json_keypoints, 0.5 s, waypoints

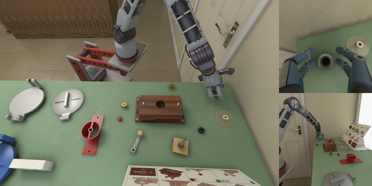R 967 -179 40, 58 9 -81, 15 -99 0, 56, tips 19 -37 147, 18 36 147, -18 36 147, -18 -36 147. Camera 808 -699 593, -29 50 -81, 89 45 -4
{"arm": {"points": [897.4, -189.6, 137.3, 961.5, -141.3, 40.3, 973.0, -216.8, 40.4], "thumb": [18.5, -36.5, 146.7], "index": [18.4, 35.9, 146.7], "middle": [-18.4, 36.0, 146.8], "ring": [-18.4, -35.8, 146.6]}}

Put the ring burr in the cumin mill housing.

{"arm": {"points": [898.4, -189.1, 135.5, 962.6, -140.3, 38.5, 974.1, -216.8, 38.6], "thumb": [18.5, -36.7, 146.9], "index": [18.4, 37.0, 147.1], "middle": [-18.4, 26.3, 147.9], "ring": [-18.4, -26.9, 147.8]}}
